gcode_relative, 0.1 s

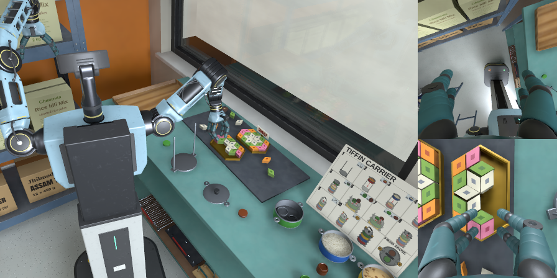R 238 -576 55, -33 -8 -94, -23 97 0, 32, tips 19 -24 131, 19 24 131, -19 25 131, -19 -25 131. L 511 164 439, 0 0 -100, 0 -100 0, 112, tips 19 66 131, 19 -66 131, -19 -66 131, -19 66 131. Base. Camera -946 9 1083, 71 -32 -62, -35 -93 8

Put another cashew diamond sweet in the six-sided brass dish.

T1 G91 G1 X1.2 Y-2.7 Z5.0 A0.0 B0.0 C2.2 S31.8
